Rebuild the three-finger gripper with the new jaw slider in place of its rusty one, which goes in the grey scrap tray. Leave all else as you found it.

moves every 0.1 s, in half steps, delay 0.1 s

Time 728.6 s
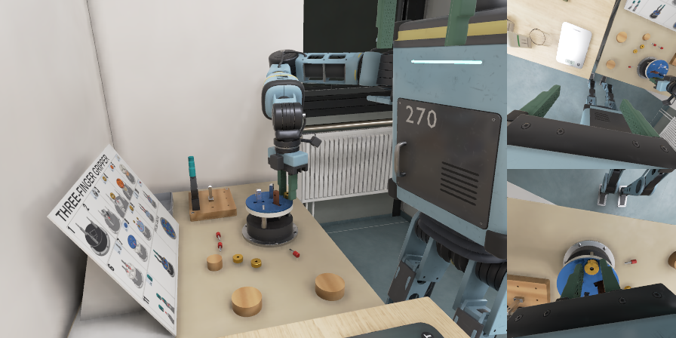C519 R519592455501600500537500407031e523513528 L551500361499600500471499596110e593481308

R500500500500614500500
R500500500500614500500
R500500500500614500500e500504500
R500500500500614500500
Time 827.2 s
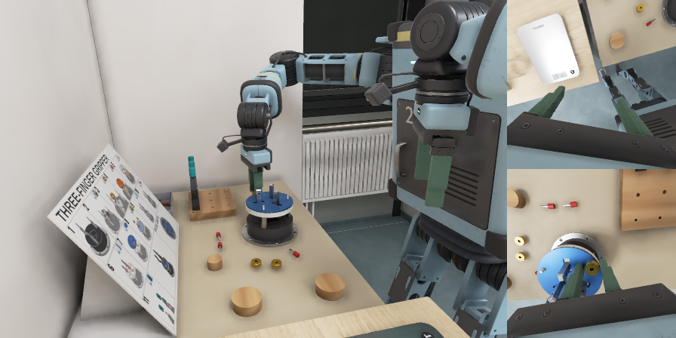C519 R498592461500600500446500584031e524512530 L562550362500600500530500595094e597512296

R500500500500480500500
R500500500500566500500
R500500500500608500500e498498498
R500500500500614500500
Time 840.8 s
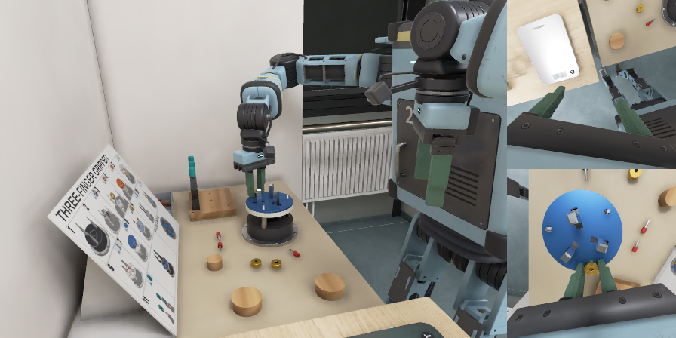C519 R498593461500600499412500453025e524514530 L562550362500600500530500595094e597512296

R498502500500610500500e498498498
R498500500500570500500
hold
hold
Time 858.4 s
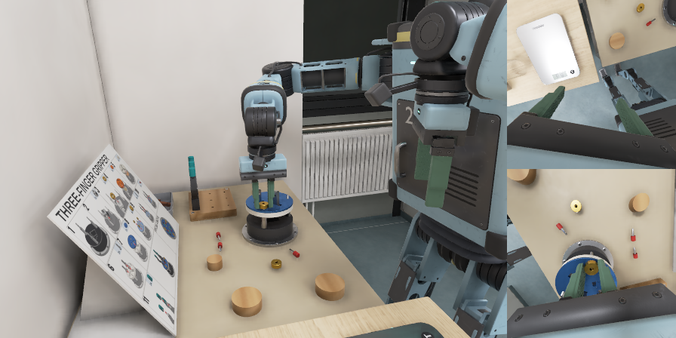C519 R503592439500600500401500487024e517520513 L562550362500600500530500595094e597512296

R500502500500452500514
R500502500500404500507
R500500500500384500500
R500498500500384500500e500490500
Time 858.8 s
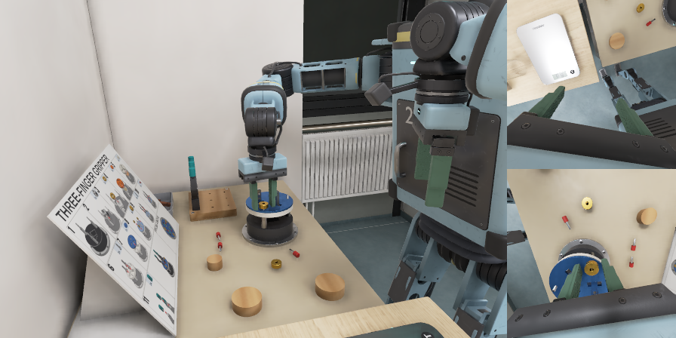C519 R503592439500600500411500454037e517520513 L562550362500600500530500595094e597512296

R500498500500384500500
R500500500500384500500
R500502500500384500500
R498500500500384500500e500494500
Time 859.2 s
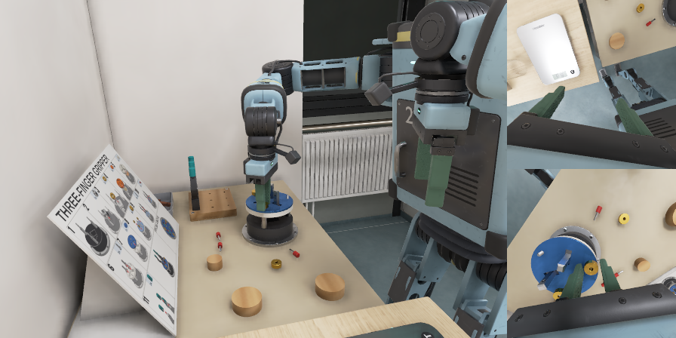C519 R503592439500600500488500401031e517519513 L562550362500600500530500595094e597512296

R500500500500384500500
R500500500500386500500
R500502500500386500500
R500500500500384500500e500492500
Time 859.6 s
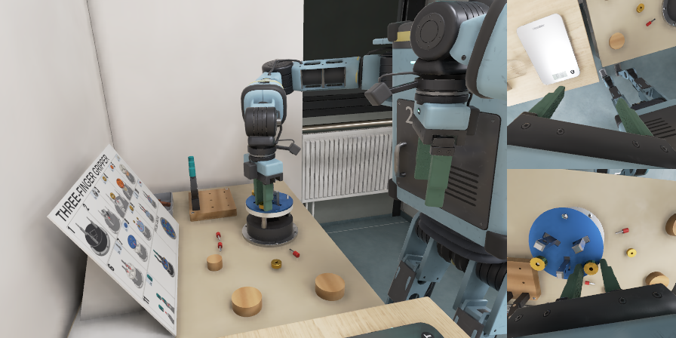C519 R503592439500600500568500426031e517518513 L562550362500600500530500595094e597512296

R500500500500384500500
R500498500500384500500
R500500500500384498500
R500500500500384498500e498494500
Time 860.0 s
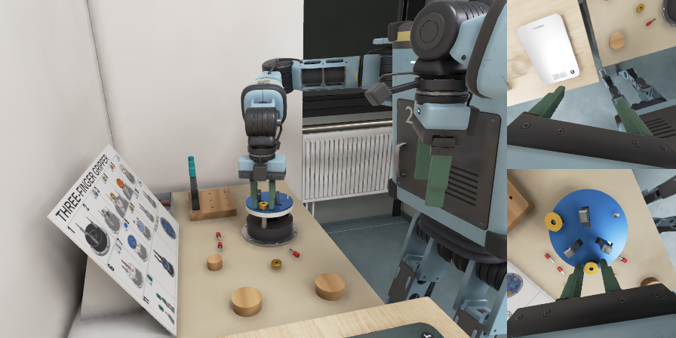C519 R503592439500600500600500504031e517517513 L562550362500600500530500595094e597512296

R500500500500384500500
R500500500500386500500
R500500500500384500500
R500500500500384500500e500494498
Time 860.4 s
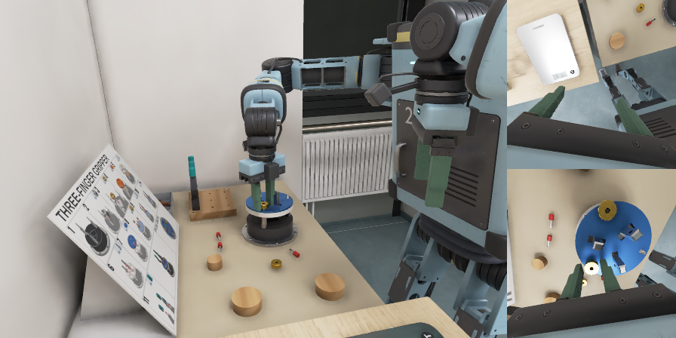C519 R502592439500600500562500579031e517517513 L562550362499600500530500595094e597512296

R500500500500386500500
R500500500500384498500
R500502500500384498500
R500500500500386500500e500494500
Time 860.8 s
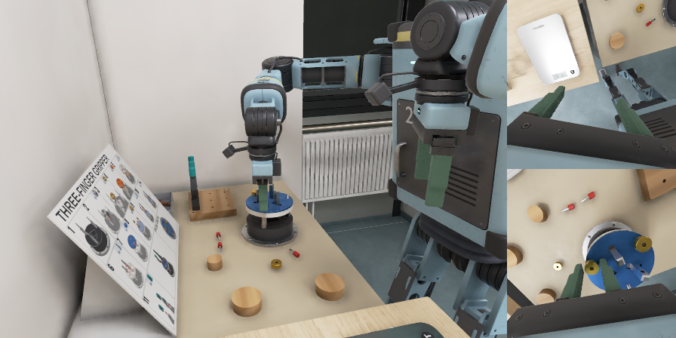C519 R503592439500600500491500600031e517516512 L562550362500600500530500595094e597512296

R500500502500386500500
R500500500500400500487
R500500500500480500500
R500500500500566500500
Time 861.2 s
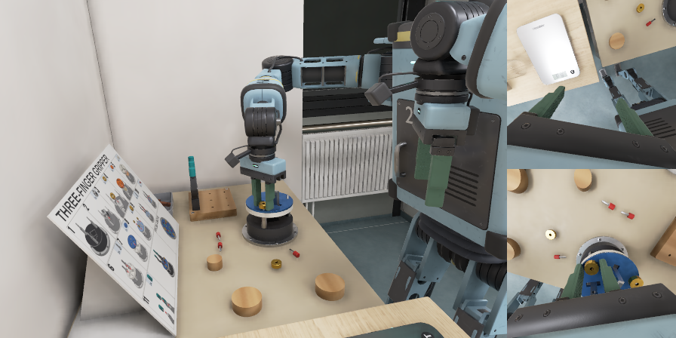C519 R503592440500600500420500560024e517516512 L562550362500600500530500595094e597512296

R500500500500608500500e500498500
R500500500500616500500
R500500500500616500500
R500500500500616500500
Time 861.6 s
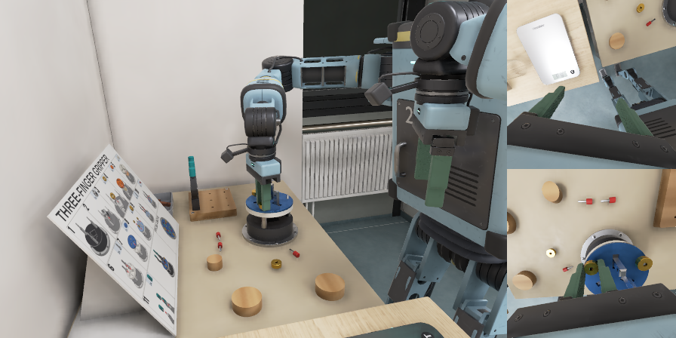C519 R503592439501600500484500599024e517516513 L562550362500600500530500595094e597512296

R500500500500616500500e500500500
R500500500500616500500
R500500500500616500500
R500500500500616500500
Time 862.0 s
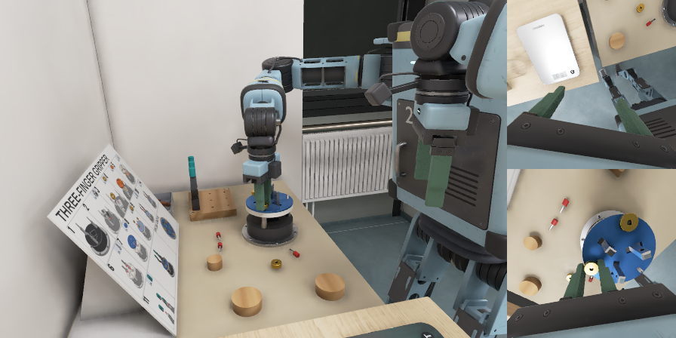C519 R503592439501600500566500576024e517517513 L562550362500600500530500595094e597512296

R500500500500614500500e500498498
R500500500500614500500
R500500500500616500500
R500500500500616500500
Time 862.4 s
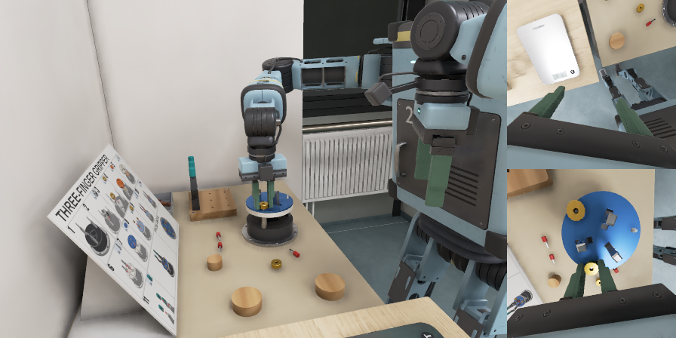C519 R503592439500600500600500500024e517517513 L562550362499600500530500595094e597512296

R500500500500614500500
R500500500500616500500e498500498
R500500500500616500500
R500500500500614500500
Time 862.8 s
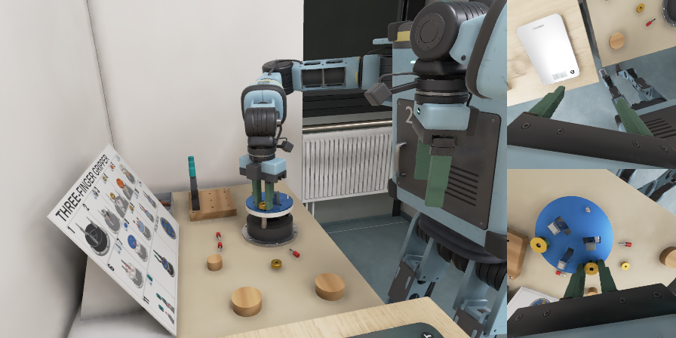C519 R502592439500600499572500431024e517518513 L562550362500600500530500595094e597512296

R500500500500614500500
R500500500500616500500e500500498
R500500500500616500500
R500500500500616500500
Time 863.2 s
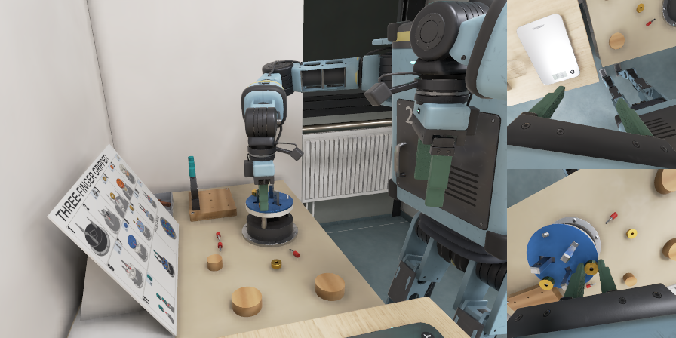C519 R502592439500600500495500400024e517519513 L562550362499600500530500595094e597512296

R500500500500616500500
R500500500500616500500e498502500
R500500500500616500500
R500500500500600500515
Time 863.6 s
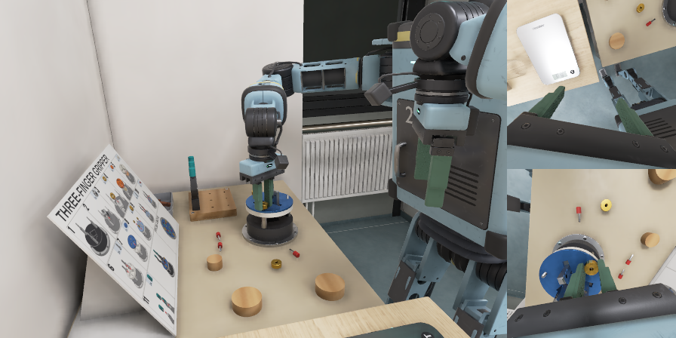C519 R502592439500600500414500448024e517520513 L562551362500600500530500595094e597512296

R500500500500520500507
R500500500500434500500e500494498
R500502500500392500500
R500500498500384500500
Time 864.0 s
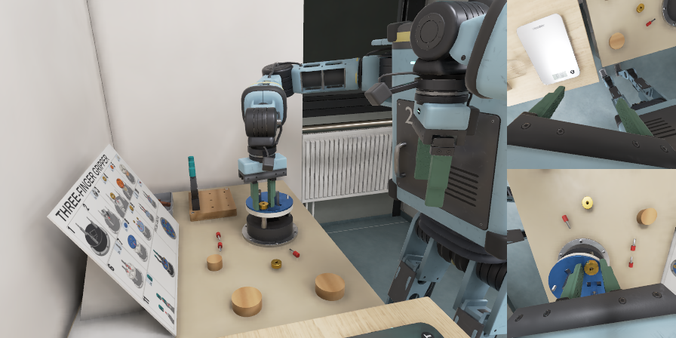C519 R502593440500600500411500454031e517520514 L562550362500600500530500595094e597512296

R502502500500384498500
R500500500500384500500e498492498
R498498500500384500500
R500498500500384500500
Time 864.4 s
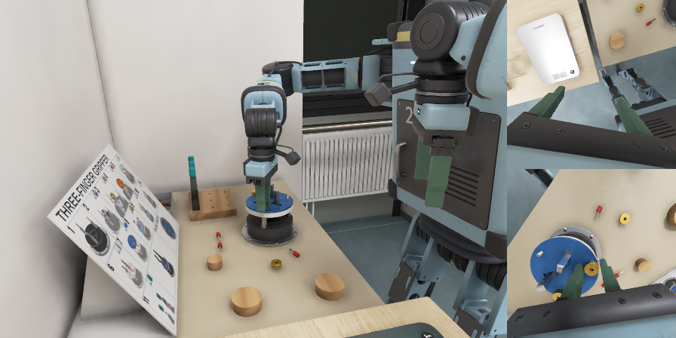C519 R503593439500600500478500403031e517519513 L562550362500600500530500595094e597512296

R500500500500384500500
R500502500500386500500e500494500
R500500500500386500500
R500498500500384500500
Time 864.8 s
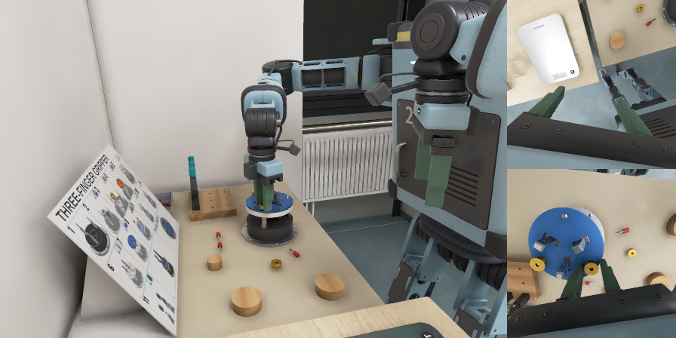C519 R503593439500600500559500419031e517518513 L562550362500600500530500595094e597512296

R500500500500384500500
R500500500500384500500e500494498
R500500500500384498500
R500500500500386498500
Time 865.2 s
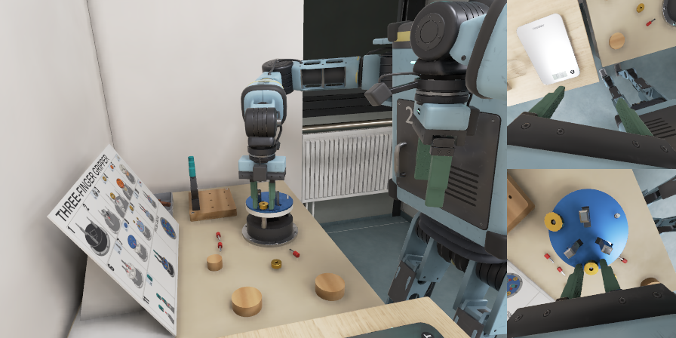C519 R503592439500600500600500504031e517517513 L562550362499600500530500595094e597512296

R500502500500386500500
R500500500498384500500e498494500
R500498500500384500500
R500500500500384500500
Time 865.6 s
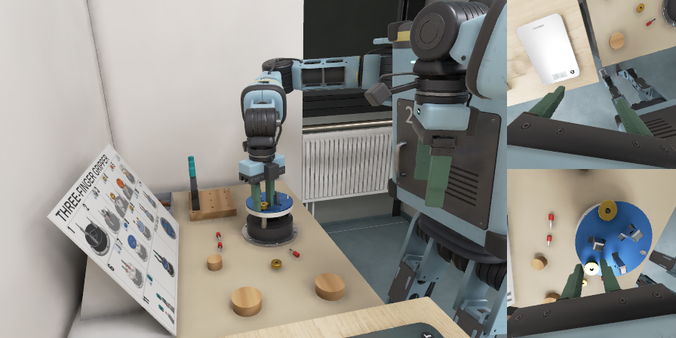C519 R502593439501600500562500579031e517516513 L562551362500600500530500595094e597512296

R500500500500386500500
R500500500500384500500
R500500500500384500500e498492498
R500500500500384500500
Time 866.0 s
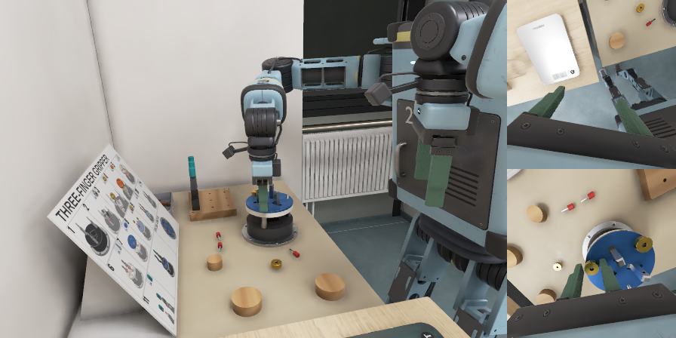C519 R503592439500600500480500598031e517516512 L562550362500600500530500595094e597512296

R500500500500384500500
R500500500500392500500
R500500500500434500500
R500500500500476500500
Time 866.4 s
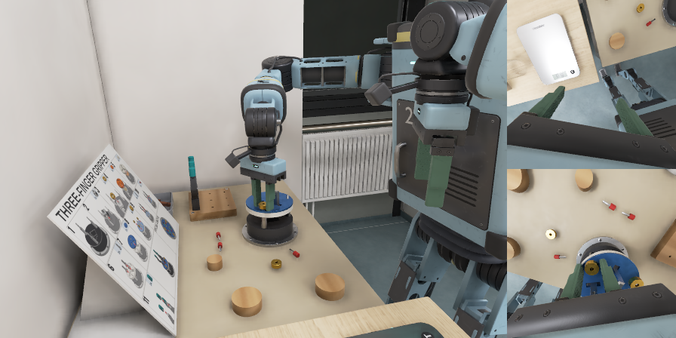C519 R503593439500600500416500554031e517516513 L562550362500600500530500595094e597512296

hold
hold
R500500500500550500487
R500500500500596500500e500496498
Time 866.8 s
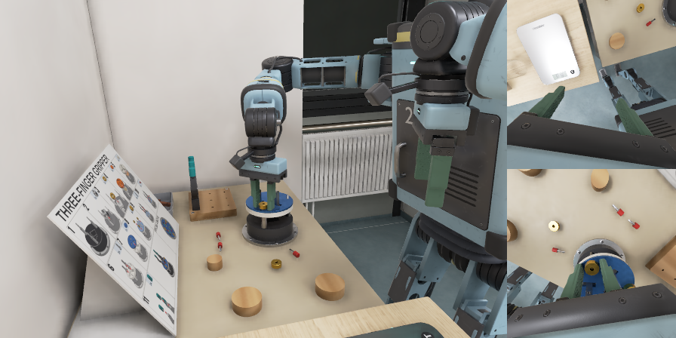C519 R503593439500600500416500554031e517516513 L562550362500600500530500595094e597512296

R500500500500614500500
R500500500500616500500
R500500500500616500500
R500500500500616500500e500500500
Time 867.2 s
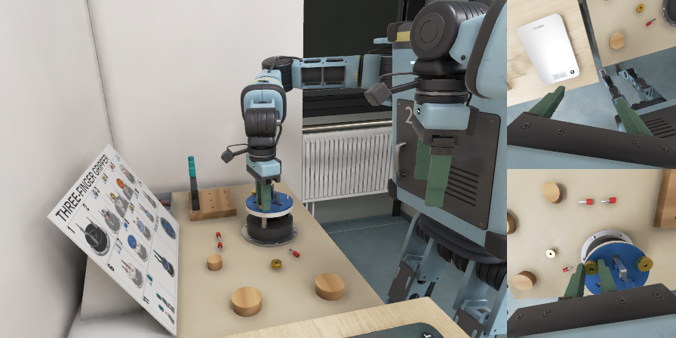C519 R502593439500600500474500597024e517516513 L562550362500600500530500595094e597512296

R500500500500614500500
R500500500500616500500
R500500500500616500500
R500500500500616500500e500500498
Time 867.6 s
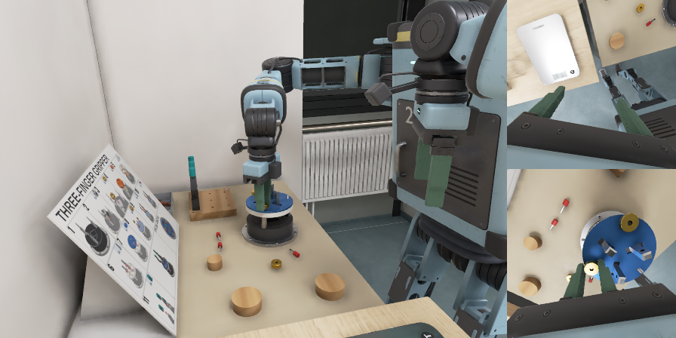C519 R502593440500600500556500583024e517516513 L562550362500600500530500595094e597512296

R500500500500616500500
R500500500500616502500
R500500500500616502500
R500500500500616500500
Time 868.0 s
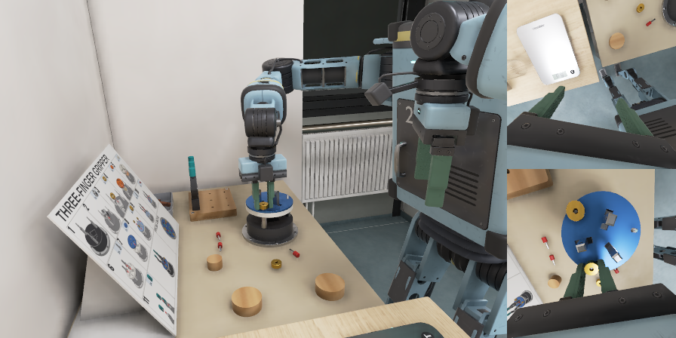C519 R503593440500600500600500499024e517518513 L562550362500600500530500595094e597512296

R500500500500614500500e498500498
R500500500500616500500
R500500500500614500500
R500500500500614500500
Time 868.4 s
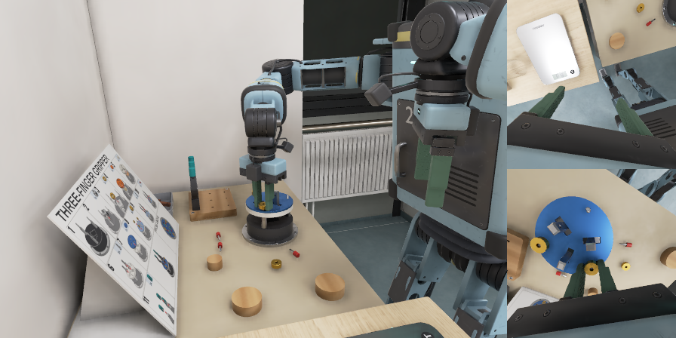C519 R503593439500600500572500431024e517518513 L562550362500600500530500595094e597512296

R500500500502616500500e500500498
R500500500502616500500
R500500500500616502500
R500500500500616502500
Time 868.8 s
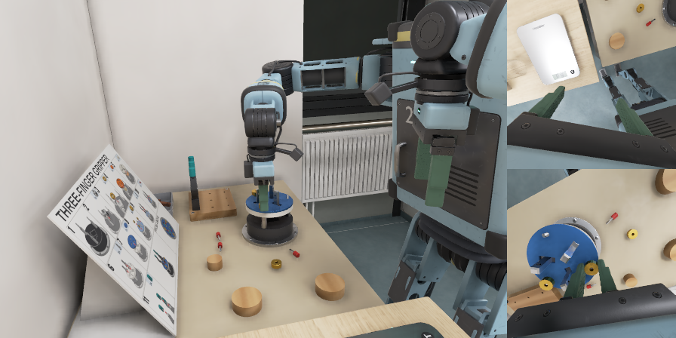C519 R503593439500600500484500401024e517519513 L562550362499600500530500595094e597512296

R500500500500614500500e498502500
R500500500500616500500
R500500500500616500500
R500500500500600500515
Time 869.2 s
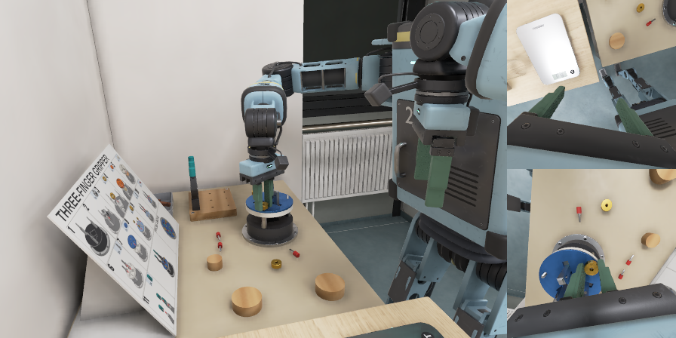C519 R503593439500600500421500439024e517520513 L562551362500600500530500595094e597512296

R500500500500520500507
R500500500500434500500e500492498
R500502500500392500500
R500500500500384500500
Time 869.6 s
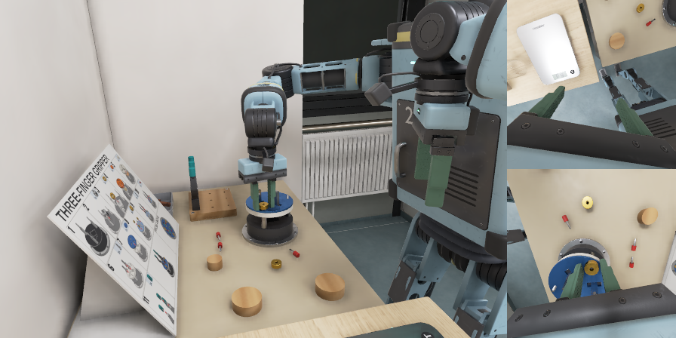C519 R502593439500600501416500445031e517520513 L562550362499600500530500595094e597512296

R502502500500384498500
R500500500500384498500e498490498
R498500500500384500500
R500500500500384500500
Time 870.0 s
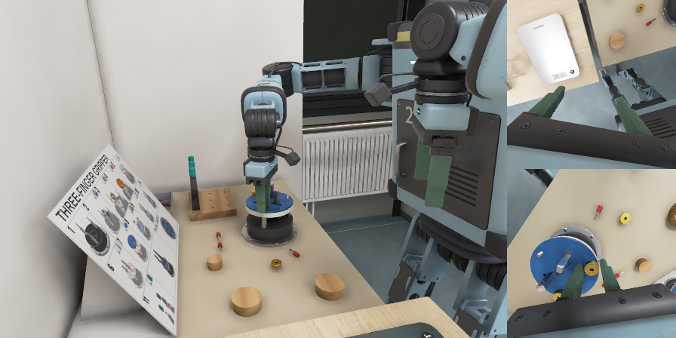C519 R503593439501600501477501403031e517519513 L562550362500600500530500595094e597512296

R500500500500384500500
R500500500500384500500
R500498500500384500500e498490498
R500498500500384500500
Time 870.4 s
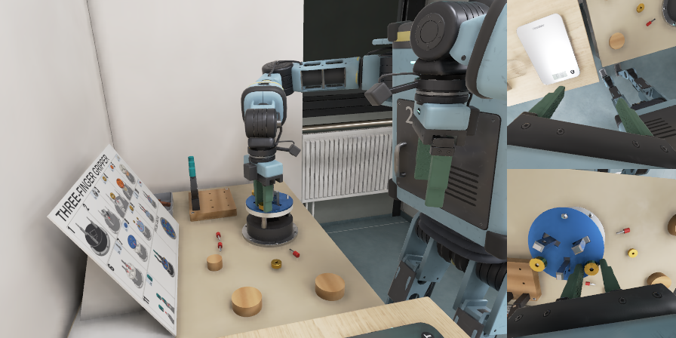C519 R502593439500600501559501420031e517519513 L562550362500600500530500595094e597512296

R500500498500384500500
R500500500500386498500
R500500500500384498500
R500500500500384500500e500492498
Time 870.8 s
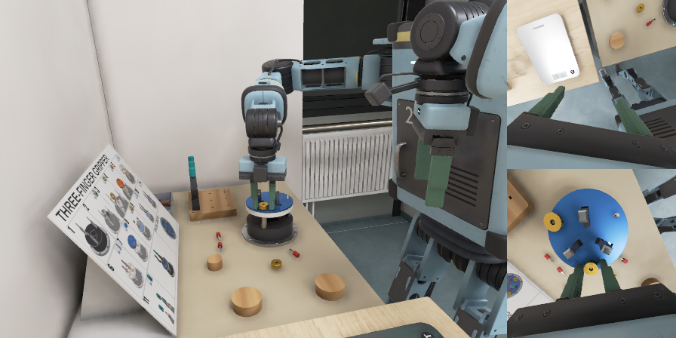C519 R503593439500600500600500493031e517518513 L562550362500600500530500595094e597512296

R500500500500386500500
R500498500500384500500
R500502500500384498500
R500502500500384498500
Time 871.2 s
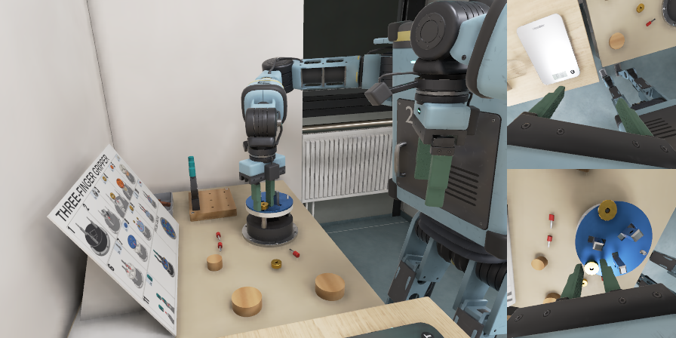C519 R503593439500600500561500579031e517517513 L562550362500600500530500595094e597512296

R500500500500386500500e498492498
R500500500500384500500
R500500500500384500500
R500500500500384500500
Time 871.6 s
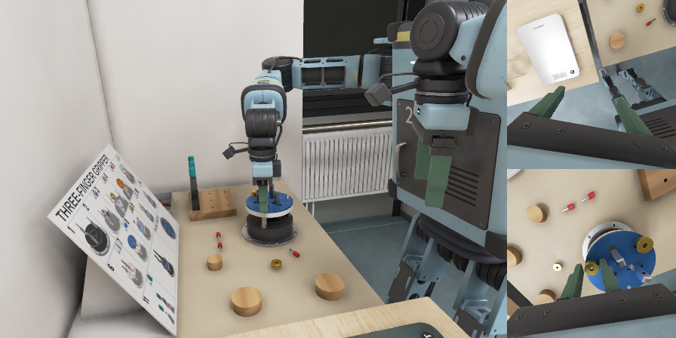C519 R503593439500600500491500600031e517516512 L562550362500600500530500595094e597512296

R500500500500386500500
R500500500502400498485e499492496
R500500500502480500500
R500498498500566500500
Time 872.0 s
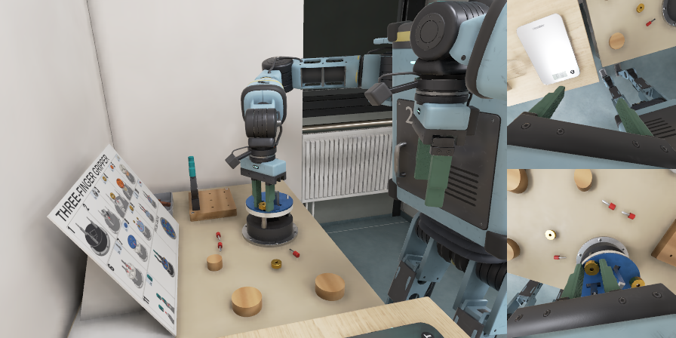C519 R503593440500600500421500561024e517515512 L562550362500600500530500595094e597512296

R500498498500610500500
R500498500500616502500
R498498500500614502500e500498502
R498498500500616502500
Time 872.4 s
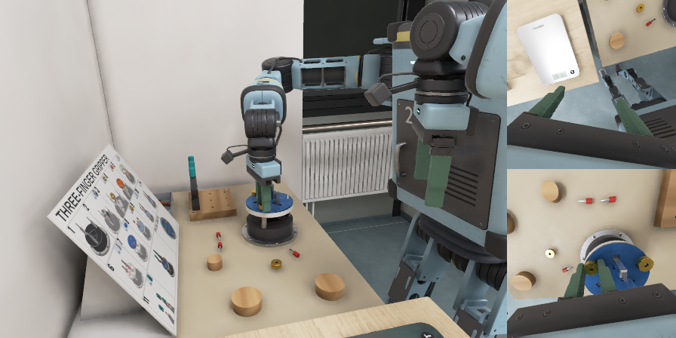C519 R503593440500600501474500597024e517516512 L562550362500600500530500595094e597512296

R498498500500616502500
R498498500500616502500
R500498500500616502500e502498500
R500498500500616502500
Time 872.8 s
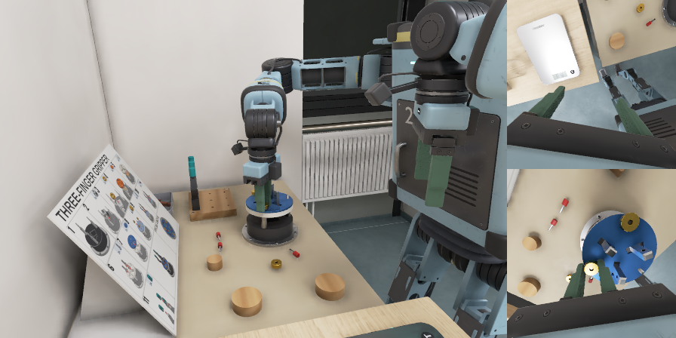C519 R503593439500600501557499582023e517517512 L562550362499600500530500595094e597512296

R500500500500614502500
R500500500500616502500
R500500500500616502500e500500502
R500500500500616502500
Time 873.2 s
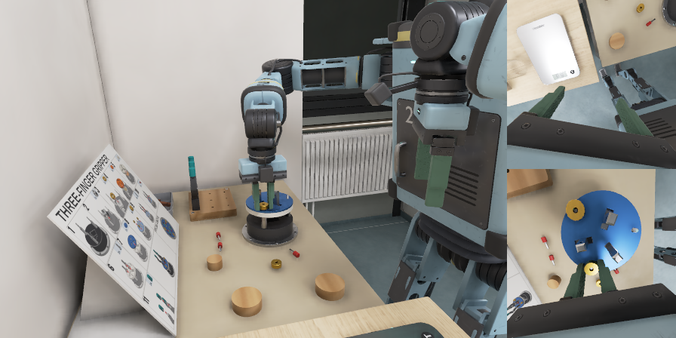C519 R503593439500600501600500500023e517518513 L562550362500600500530500595094e597512296

R500500500500616502500
R500500500500616502500
R500500500500614502500e500500500
R500500500500614500500
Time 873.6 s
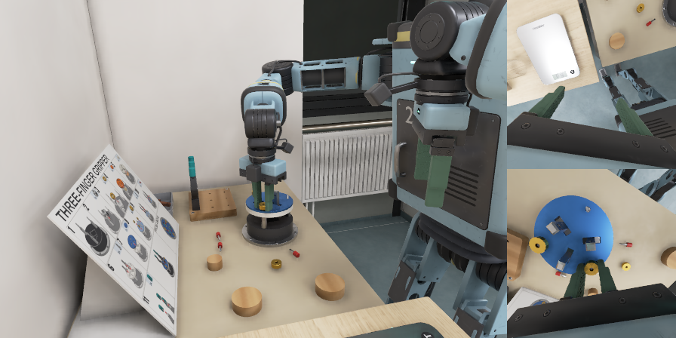C519 R502593439500600500572500431023e517519513 L562550362500600500530500595094e597512296

R500500500500616500500
R500500500500618500500
R500500500500618500500e500500498
R502500500500616500500
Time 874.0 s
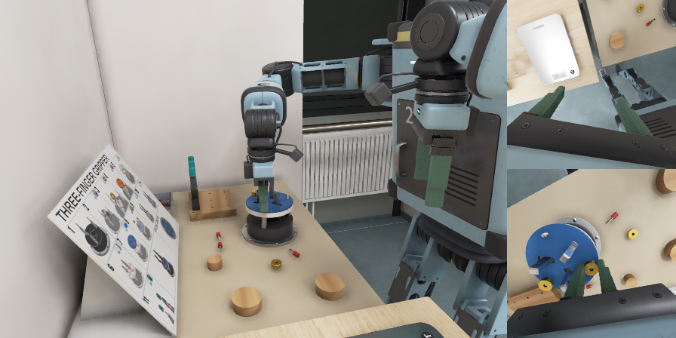C519 R502593439500600500495500400024e517520513 L562550362500600500530500595094e597512296

R502500500502618500500
R500500500500618500500
R500500500500616500500
R500500500500610500500e498500500
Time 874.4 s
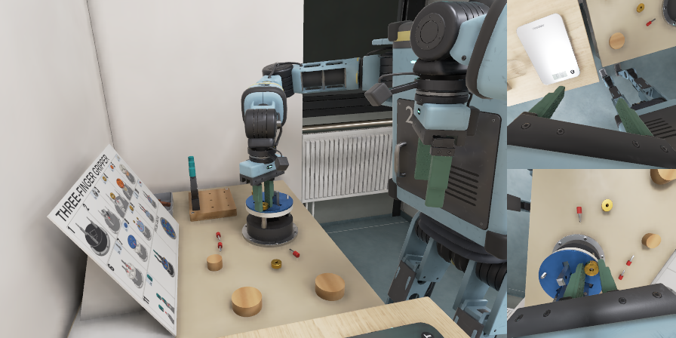C519 R503593439500600500415500448025e518521514 L562550362500600500530500595094e597512296

R500500500500570500500
R500500500500526500500
hold
hold
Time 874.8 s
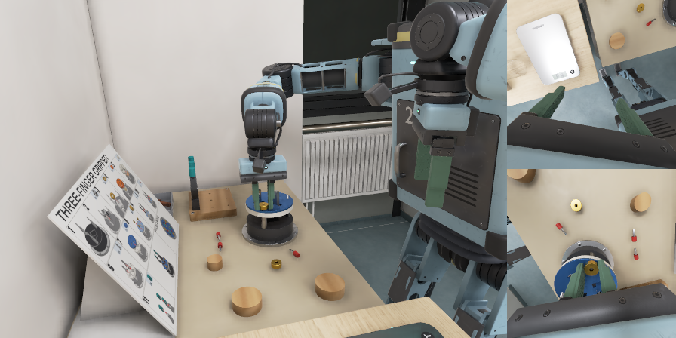C519 R503593439500600500401500486024e517521513 L562550362500600500530500595094e597512296

R500500500500502500514
R500500500500502500509
hold
hold
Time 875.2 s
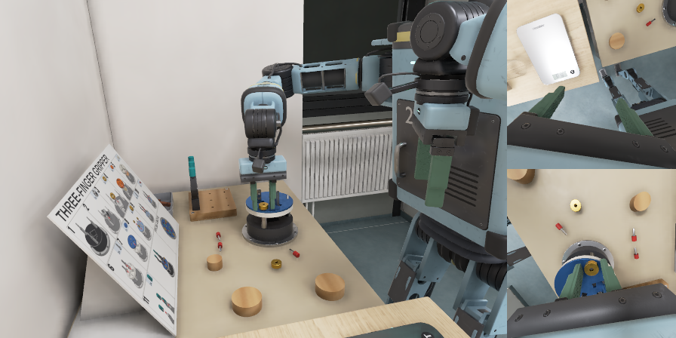C519 R503593439500600500401500487033e517521513 L562550362500600500530500595094e597512296

R500498500
R500486500500498500500
R500472498500494500500
R503456486500480500500
R506450475500460500500
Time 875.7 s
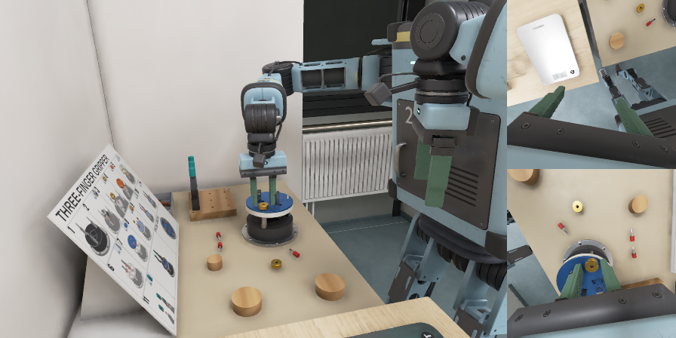C519 R503588438500600500402500480033e517518513 L562550362500600500530500595094e597512296

R507458459500434500500
R509476451500416500503
R511494451500408500500
R510508455500406500500
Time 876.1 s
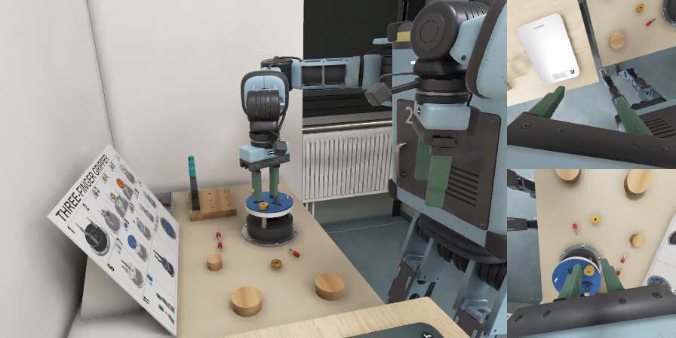C519 R505582429500600500429500430036e515516505 L562550362500600500530500595094e597512296

R509522461500406500500e495506458
R507532463500406500500e497508460
R506540466500408500500
R507550471500408500500
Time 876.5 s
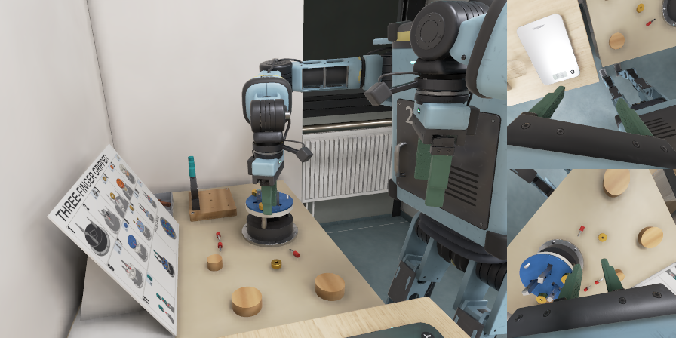C519 R506588421500600501491501400036e514518496 L562550362500600500530500595094e597512296

R507552471500406500500
R507552471500406500500
R506550473498414500500
R505550477498424500500
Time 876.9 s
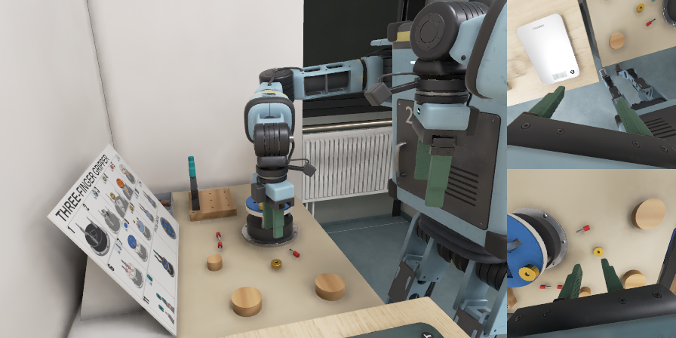C519 R508600414500600501556500417036e515525489 L562550362500600500530500595094e597512296

R504548484500444502500
R502546490500464502500
R501534494500482500500
R500524500500494500500
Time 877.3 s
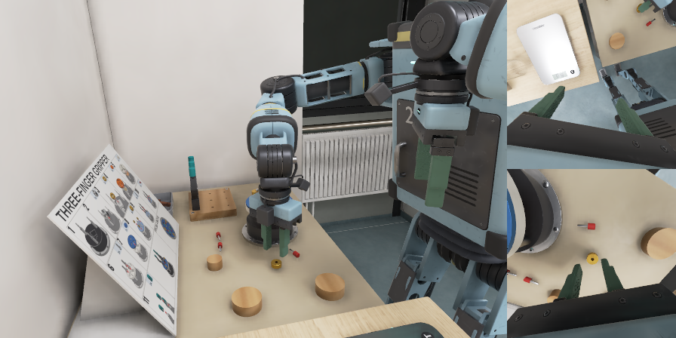C519 R508608412500600500578500437036e516529485 L562550362500600500530500595094e597512296

R500512500
hold
hold
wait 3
R500514500
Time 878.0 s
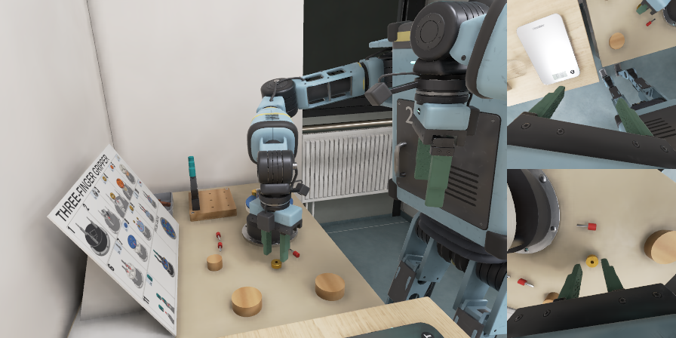C519 R509610412500600500579500438036e516531485 L562550362500600500530500595094e597512296

R500526500
R500530500
R500522500498498500481
R500512500
